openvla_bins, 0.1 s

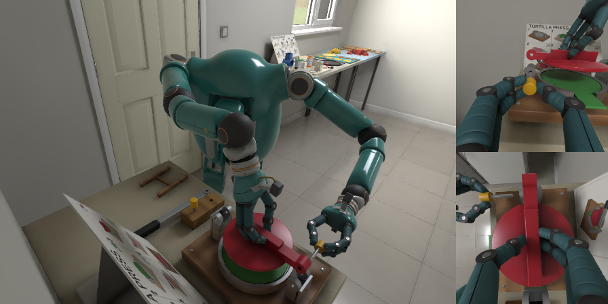R 76 176 577, 26 93 25, -68 36 -64, 15, tips 0 -15 145, 12 17 146, -12 17 146. L 221 219 623, -66 37 -65, -75 -36 55, 12, tips 0 14 146, 12 -16 147, -12 -15 148. Base. Camera 579, 4 -86 -51

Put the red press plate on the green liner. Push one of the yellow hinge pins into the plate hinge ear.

128 128 128 128 128 128 1 128 128 128 128 128 128 128 128 128 128 128 128 128 128 128 0 128 128 128 128 128 128 128 128 128 128 128 128
